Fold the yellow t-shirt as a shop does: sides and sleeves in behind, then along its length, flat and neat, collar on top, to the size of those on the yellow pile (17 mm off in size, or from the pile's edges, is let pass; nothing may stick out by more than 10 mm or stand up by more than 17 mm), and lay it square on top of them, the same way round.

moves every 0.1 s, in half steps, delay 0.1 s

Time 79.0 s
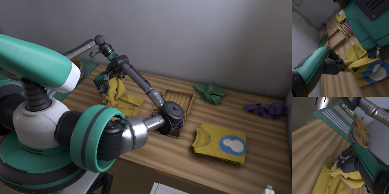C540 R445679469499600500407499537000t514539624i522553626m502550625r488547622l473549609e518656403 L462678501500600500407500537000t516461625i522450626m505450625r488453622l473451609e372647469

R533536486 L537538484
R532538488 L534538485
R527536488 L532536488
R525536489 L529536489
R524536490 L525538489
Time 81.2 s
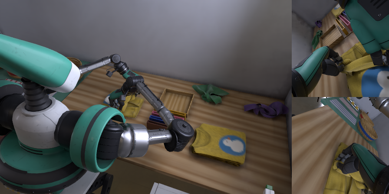C540 R459701463499600500407499537008t515537623i521559626m503560625r487561623l471561610e526664386 L479700494500600500407500537006t515462623i521442626m504440625r487440622l471439610e386655464

R500496500t500492500i500504499r500506500l501506499 Lt500506500i500495499m500497500r500495500l501495500
Rt500499500r500504500l501504500 Lt500501500i500499500
R499496502t500502500 L500494500t500499500i500501500m500501500r500499500
R496490503t500503500i500501500r500498500l500498500 L498484499
R496484503t500508499i500498500m500499500r500496500l500495500 L497474498
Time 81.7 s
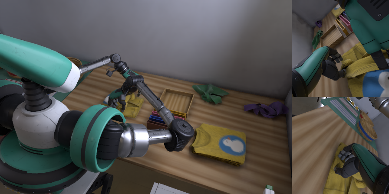C540 R459700463499600500407499537032t515523624i521570625m504570625r487570622l472572609e526664386 L479700495500600500407500537031t515476624i521430625m504430625r487430622l472429610e386655464

R495480504t501512498i500495500m500497500 L493470501
R494482506498500499500t501513497i500494499m500497499 L492472502499500502500
R494488506497500496500t500508498m500497499r500497500l500498500 L487480502499500506500
R496492507497500494500t500501500m500498500r500497500l500497500 L482488504500500509500
R495494509495500493500t499497502i500500501 L474492506499500511500
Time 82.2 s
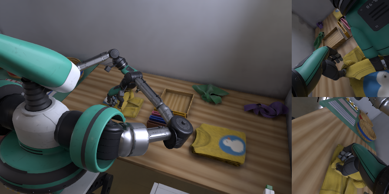C540 R458696465501600499407502537014t516537621i521565624m504566624r488565622l472566609e524662390 L477693495497600500407498537030t515476624i521431625m504430625r487430622l472429610e385652465

R494496510493500492500t499495502i500501501r500498500 L465494505499500513500e485484510
R493498512493500492500r500498500l500499500e490486526 L458494506499500513500
R494498510493500492500m500499500r500497500l500498500 L455496507499498513500
R494496510494502490500r500498500 L459496507498498515500
R495500509494500490500t500499500 L463500504498500512500
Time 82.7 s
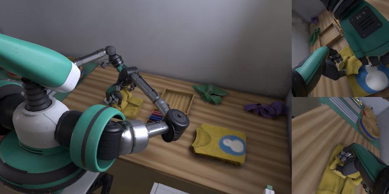C540 R457695467508599493408510537018t515532624i521565625m504565625r488561622l472564609e522659396 L467691496487599499408489537030t515476624i521431625m504430625r487430622l472429610e381649467

R497500505495500493500 L469504503498500508500
R498500503494500494500t500499500 L474512501500500504500
R499506502 L478520502
R498514499t500499500 L481526501
R499520497 L485528498
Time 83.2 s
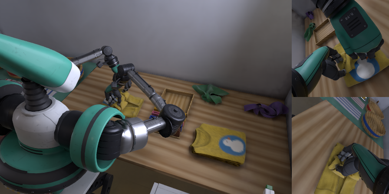C540 R457695469514598488409517537019t515531624i521565625m504564625r488560622l472562609e519658400 L459694497481598498408483536030t515476624i521431625m504430625r487430622l472429610e376650468

R500518500t500494501i500504501m500505501r500509500l501509500 L489524496
L492514498
Ri500503500r500508500l500507500
Rr500503500
Li500500501
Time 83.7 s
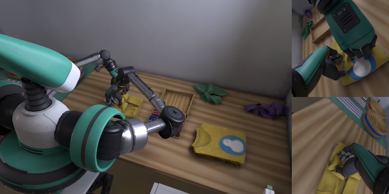C540 R457699468514598488409517536029t515525624i521569626m504569626r488569622l473571609e519660400 L456699497481598498408483536030t515476624i521431625m504431625r487430622l472429610e373652467

L500498500
L497488501
L494480499
L490480501i501500500
L486486504
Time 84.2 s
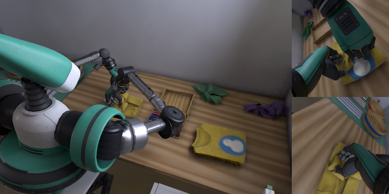C540 R457699468514598488409517536030t515525625i521569625m504569626r487570622l472571609e519659400 L456696497481598498408483536030t515476624i521431626m504431625r487430622l472429610e373652468

L478494506i500500499
L472498509
L466500511
L464500512
L466500511
